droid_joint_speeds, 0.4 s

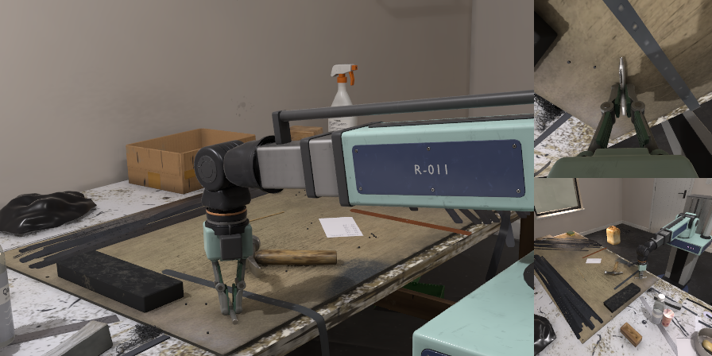R joints 2 82 41 74 0 -82 36, 618 -18 15, 0 0 -100, -62 -79 0, 7. Torso joints 561. Camera -165 758 493, 65 -72 -24, -75 -66 -3

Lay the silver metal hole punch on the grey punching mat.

[0.00, 0.09, -0.002, -0.003, 0.00, -0.09, 0.00, 1.00, 0.000]
